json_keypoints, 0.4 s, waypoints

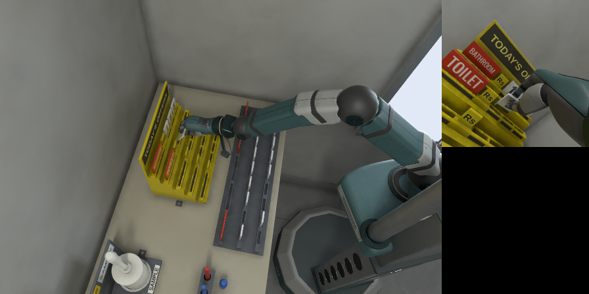R 422 652 184, 31 43 -85, 36 77 52, 0, tips 15 40 124, 17 56 125, 6 45 62. Base. Camera -200 691 1245, 45 -13 -88, -22 -98 3
{"arm": {"points": [385.1, 600.5, 285.9, 418.6, 644.6, 178.9, 425.8, 660.0, 189.4], "thumb": [15.0, 39.7, 124.0], "index": [17.0, 55.8, 125.4], "middle": [6.5, 45.2, 62.4]}, "base": [0.0, 0.0, 0.000]}

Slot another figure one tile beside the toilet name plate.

{"arm": {"points": [384.7, 600.6, 283.4, 418.6, 644.7, 176.6, 426.0, 660.4, 187.3], "thumb": [18.0, 48.7, 121.0], "index": [18.1, 46.8, 122.2], "middle": [6.5, 45.2, 62.2]}}
